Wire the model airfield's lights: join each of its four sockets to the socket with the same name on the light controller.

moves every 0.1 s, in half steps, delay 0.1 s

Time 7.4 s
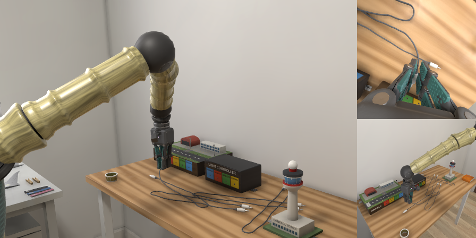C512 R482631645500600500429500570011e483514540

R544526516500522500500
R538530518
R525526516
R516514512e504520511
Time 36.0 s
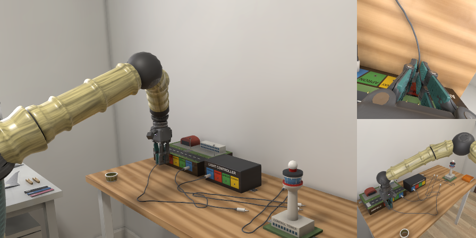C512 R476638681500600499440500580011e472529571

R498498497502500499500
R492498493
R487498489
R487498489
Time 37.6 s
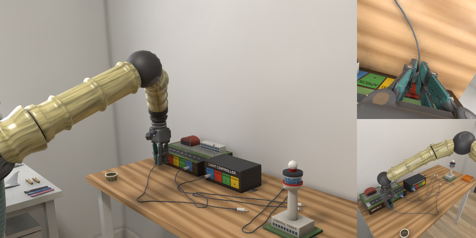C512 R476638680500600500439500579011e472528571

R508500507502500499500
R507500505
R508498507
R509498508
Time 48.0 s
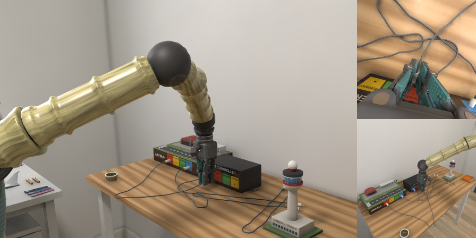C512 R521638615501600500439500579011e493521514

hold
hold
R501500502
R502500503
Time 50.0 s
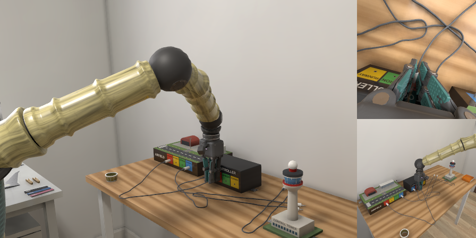C512 R526638620500600500439500579011e494525518

R501502502500500500500
R501500502501500497500
hold
hold
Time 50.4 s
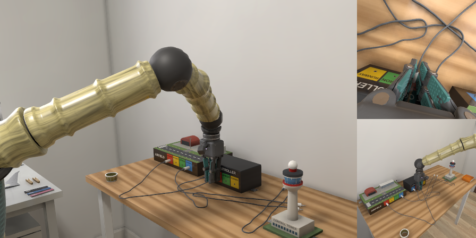C512 R526638620500600499439500579011e494524519

hold
hold
R499500503502500499500
R498498501
R497498499
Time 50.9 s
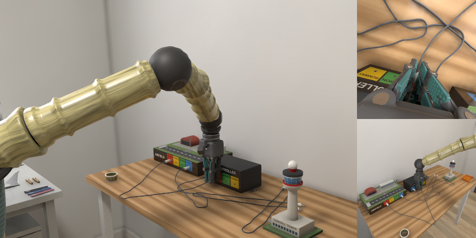C512 R526638620500600500439500579011e494524518

R495498499
hold
hold
R498498501
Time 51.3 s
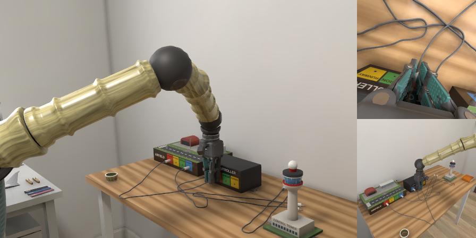C512 R526639620501600500439500579011e494524518

hold
hold
hold
R497498499500500500514
hold
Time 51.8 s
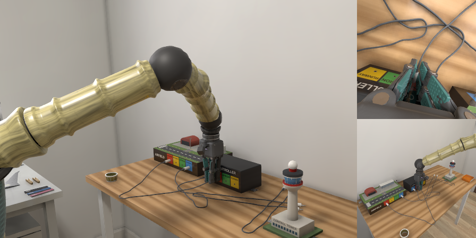C512 R526638620500600500439500579011e494524518

hold
hold
R500496500
R496486498
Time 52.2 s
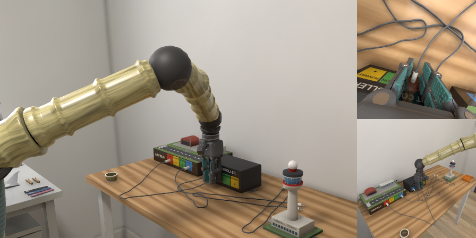C512 R526638620500600500439500579025e494524518

R494472494
R493454492
R494438490500506500520e491470473
R495428482500514500500e491466464
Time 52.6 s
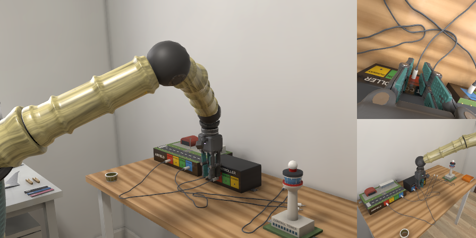C512 R525627618500600500442500581039e492519514

R507432468500522500500e490466458
R529452449500528500500e495476450
R551478436500534500500e501492449
R571494434500536500500e505504456
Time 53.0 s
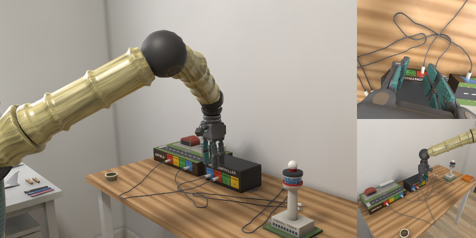C512 R531619608501600501458500591045e491514504

R583500436498536501500e508514466
R590502440498534501500e508518474
R594504442499534498500e510520481
R594502442499534498500e508518486
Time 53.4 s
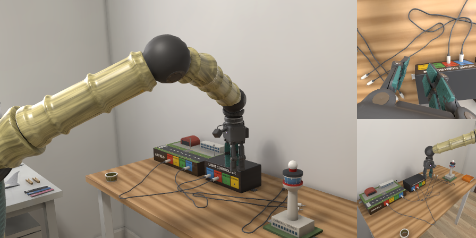C512 R552619593501600500486500599045e493518497

R594502442499536498500e508518491
R592502443499536498500e509522492
R590502444499536498500e511524499
R587506446500536500500e509526504
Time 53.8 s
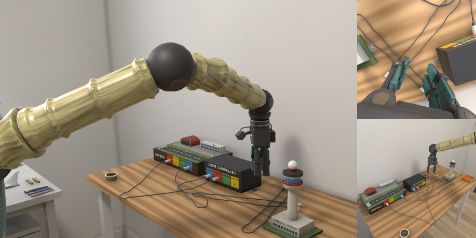C512 R570620582501600500510500600045e495522496

R581512452500534500500e509528508
R570524458499534498500e511532512
R558538465499534498500
R539552475499530498500
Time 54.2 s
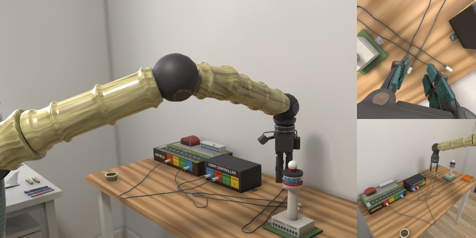C512 R587626572500600500538500593045e498530498

R523554487499524498500
R509542495501514497500
R501526497501506497500
hold
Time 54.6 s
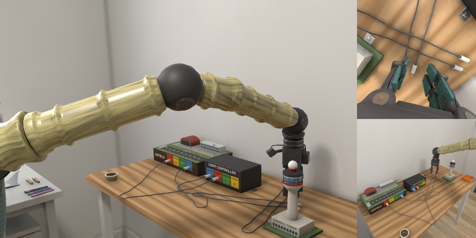C512 R589635570501600500546499589045e499534501

R498500501
hold
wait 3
R498496501
R498496504
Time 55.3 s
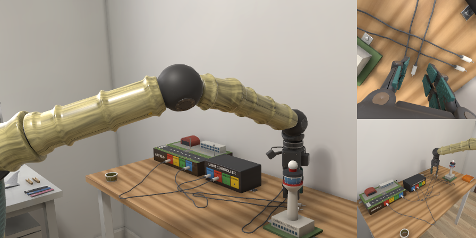C512 R589635570501600500546499589045e499534501

hold
R498498501
hold
R499498498500502500475
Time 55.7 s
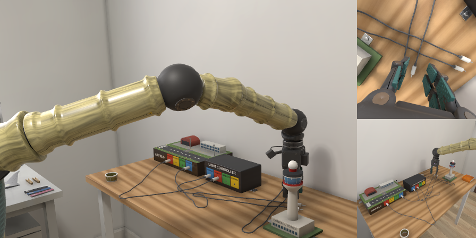C512 R589634571501600500546499589045e499534501

R497504499
R497512499
R497520499
R499524498
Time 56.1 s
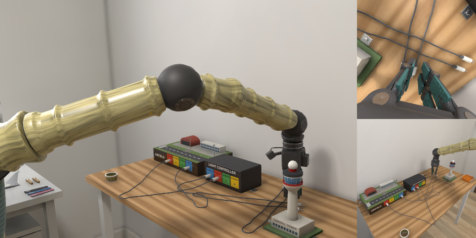C512 R589636570501600500547499588020e499535501

R497524499498500501500e505520501
R497524499e505520501
R500520500500500500500e504514502
R498514501e500506500
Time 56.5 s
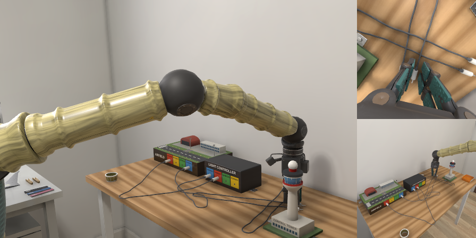C512 R589642570501600499547500588020e500539502

R498508501
R498502501
R498502501
R498502501500500500480
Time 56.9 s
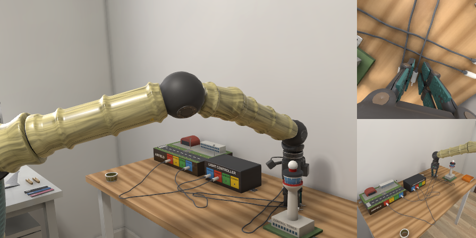C512 R589643570501600499547500588020e500539502

hold
hold
hold
hold
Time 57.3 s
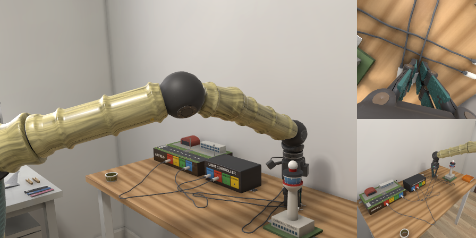C512 R589644570501600499547500588011e500539502

hold
R498494501
R498486501
R496470500500498500500
R489456501500496500500
R474452508500490500500
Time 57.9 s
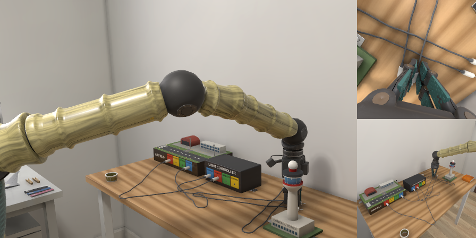C512 R588640570501600500546500589011e499536501

R457456513500484500500
R439466519500480500500
R426476524500478500500e488466467
R415488525501478502500
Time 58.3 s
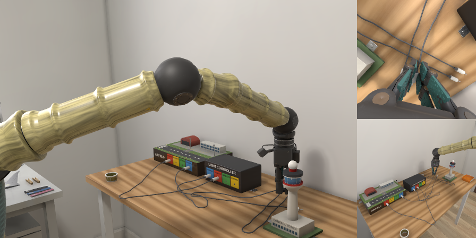C512 R578632573501600500535500594011e497527495

R408496529501476502500
R402498535500476500500e488470484
R399498541498476501500e489472497
R399498549499476503500e490474506
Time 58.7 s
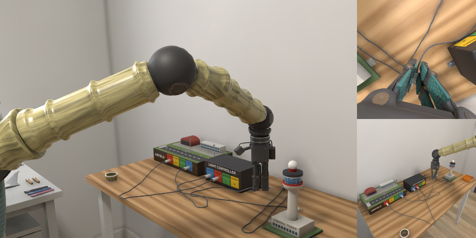C512 R558631580502600500518499598011e494520491

R399498557501478502500e489476518
R401498565501478502500e489476529
R403498572500476500500e492480542
R404496578500476500500e492482551
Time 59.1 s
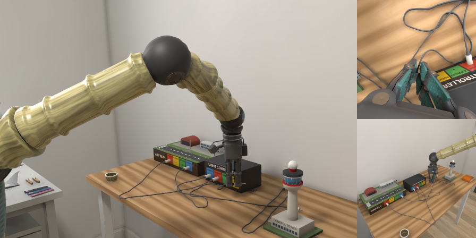C512 R537631593501600500501500600011e492515497

R405498580500478500500e489484557
R406498581501478502500e489488562
R403500581501476502500e487488563
R405498580501476502500e485488566
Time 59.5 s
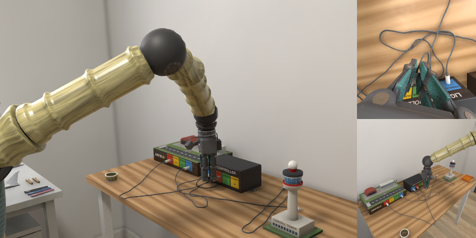C512 R517631610501600500484500599011e489512511

R407498579500476500500e483490567
R410498577502478499500e483492567
R411500574503478501500e481494568
R414498572501478502500e480496566
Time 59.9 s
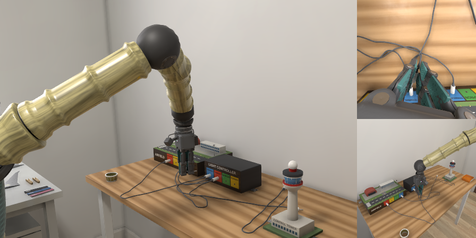C512 R497631627501600500467500594011e485509526

R418498570500476500500e480502566
R425502570500476500500e479506565
R437504571501478502500e481512564
R464510571501478502500e487524563
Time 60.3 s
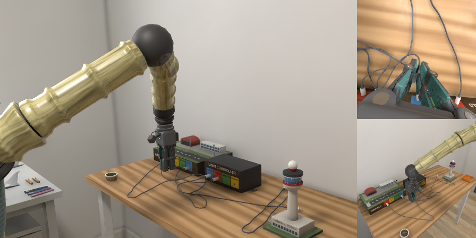C512 R479631644501600500449500586011e481510541

R494518570502480499500e493534557
R521524557502486499500e501540543
R538524543502492499500
R540518530
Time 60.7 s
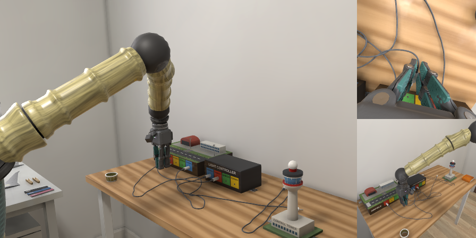C512 R480635656501600500440500580011e480518551

R532514523
R522506515
R514504508
hold
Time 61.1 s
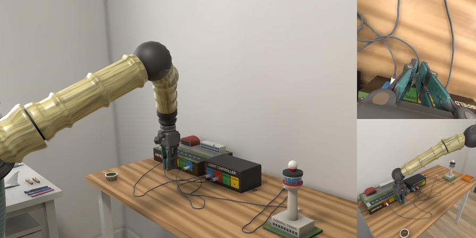C512 R486638660501600501439500580011e480522554

R501500502
hold
hold
hold
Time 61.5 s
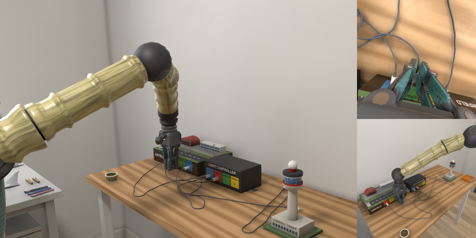C512 R487638661501600501439500580011e480522554

hold
R502500499
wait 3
R501500502
R504500502
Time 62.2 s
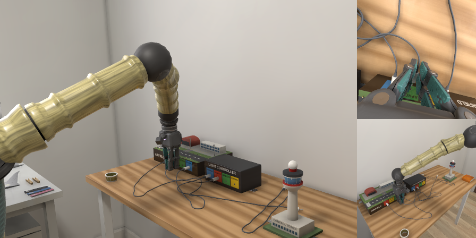C512 R487638661501600501439500580011e480522554

R507502505
R507502505499498503500
R506502506
R507500505500500500500
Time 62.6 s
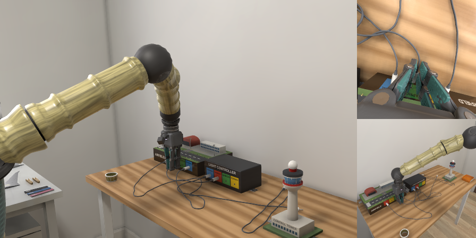C512 R489639662500600501439499579011e481524555

R508500507e502510503
R507500508
R507500508
R509500508
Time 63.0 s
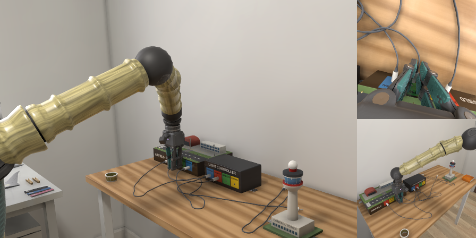C512 R490639663500600501439499579011e481525556

R511500507
R511500507
R512500509
R515500510
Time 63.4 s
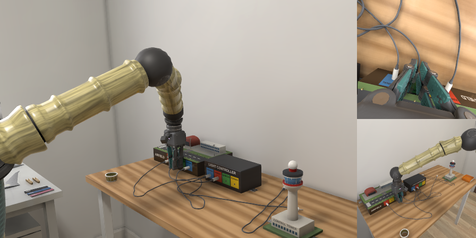C512 R491638664499600500439500579011e481526556

R516500512
R520500514
R520500514
R501502502500500500500
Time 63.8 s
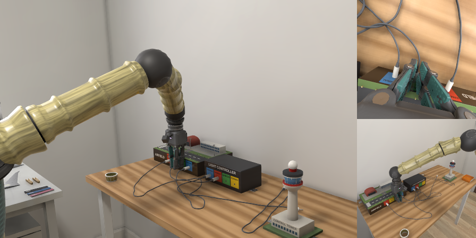C512 R492638665499600499439500579011e481527558

R500502500502500499500
hold
hold
R501500502
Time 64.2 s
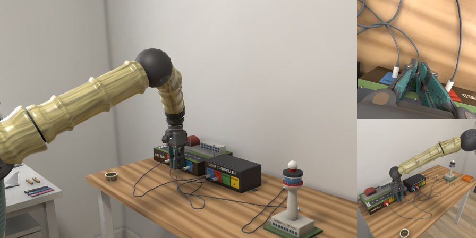C512 R492638664499600500439499579011e481527557

hold
R501500502501500497500
R500500500
R497500499
R496500498
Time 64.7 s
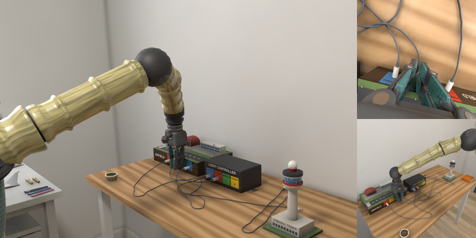C512 R492639664500600501439500579011e480526557

hold
hold
R498498501500500500500
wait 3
R499498498500500500513
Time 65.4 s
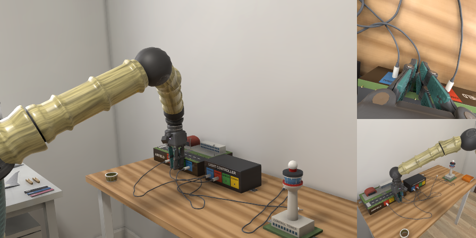C512 R492639664500600501439500579011e480526557

hold
hold
hold
R498498501
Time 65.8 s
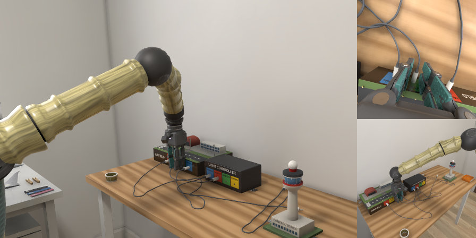C512 R492638664500600501439500579024e480525557

R497488499
R495474496
R493456492
R494442490500498500520e499470478
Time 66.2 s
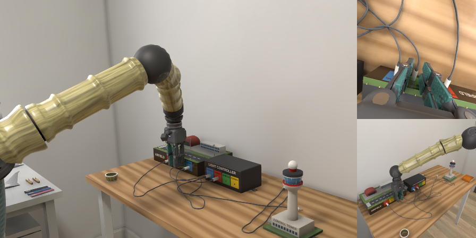C512 R491632663501600501439500579024e480522555

R501430481e502466467
R514432471500496500500e506468458
R534448455500494500500e514476448
R551472443498492501500e522490441
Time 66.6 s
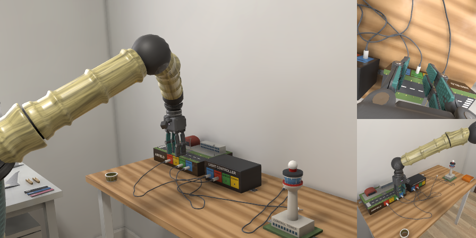C512 R495620657501600501436500577044e481515546

R569490440498492501500e526504441
R580500443500492500500e528514445
R588500445500492500500e527518450
R591500446500492500500e525520456
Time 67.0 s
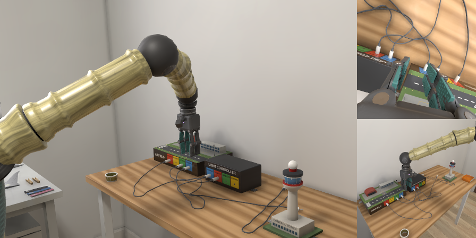C512 R514618643500600501431499573044e487517534

R594502446500494500500e523522459
R598504446499494498500e522524462
R598502446499492498500e520526466
R599500448499492498500e517526469
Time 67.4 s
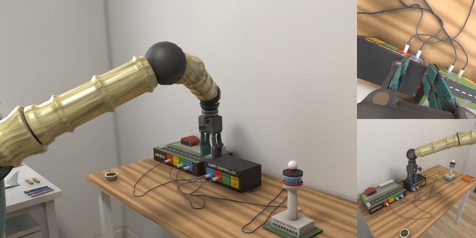C512 R532619633500600501428500569044e492523525

R599502448500492500500e517530474
R597502447500492500500e515528478
R597502447499494498500e513528483
R593500449501494497500e513528486
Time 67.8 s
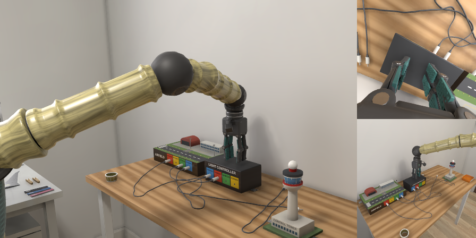C512 R554619621500600501424499565044e495529520

R591502450501492497500e512530489
R590502451499492498500e511534499
R584504454499492498500
R580510459501492497500
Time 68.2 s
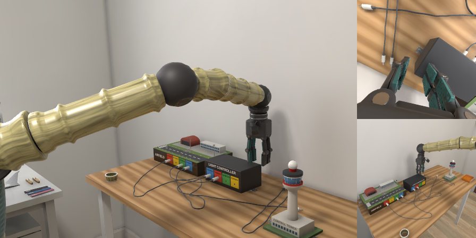C512 R576620610500600501420500560044e497536520

R572522461499494498500
R560536468499494498500
R543550478499494498500
R525554488501494497500
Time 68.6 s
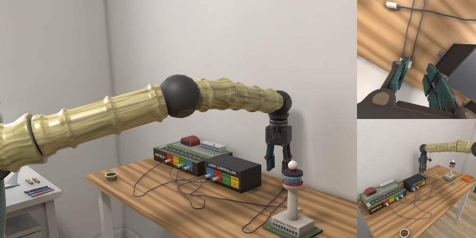C512 R587629603500600501417500556044e499545523

R510544494
R503528498
R500510500
hold
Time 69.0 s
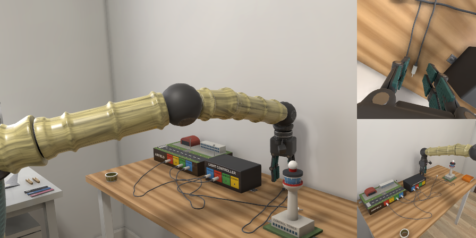C512 R589635603501600501417500555044e499549524

hold
R498498501
hold
R497498502
R497498502
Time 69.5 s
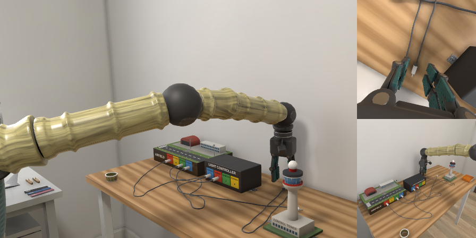C512 R588635603501600501417500555044e499549524

hold
hold
R499506498498500501475e502512499
R499514498
R499522498500502500500
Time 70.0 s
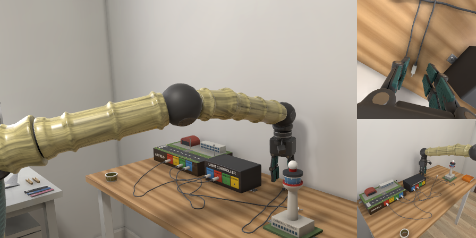C512 R588635603501600500417500555032e500551524

R497524499500502500500
R497524499
R500522500
R500518500
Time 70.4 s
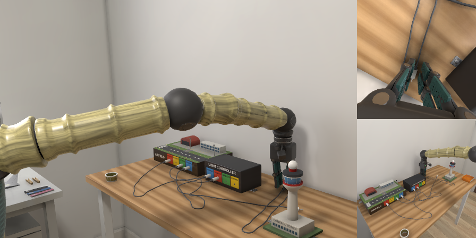C512 R588642602501600500417500556019e500554525

R498514501
R498508501
hold
R498502501
